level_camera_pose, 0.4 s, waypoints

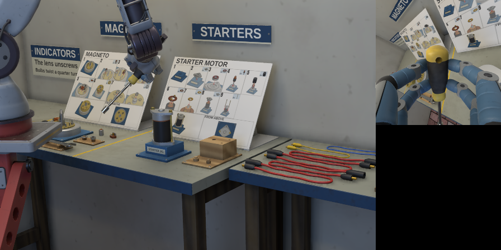R -149 287 1914, -11 42 90, 71 66 -23, 26, tips 18 -21 146, 18 20 145, -18 19 146, -18 -19 146. Base. Camera 573, -1 24 97, 100 4 0
R463572729489542590571566477026t500500500i500500500m500500500r500500500 B500500500

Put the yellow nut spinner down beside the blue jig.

R455588720470566569532575442011t500530486i499454468m500457475r499542473
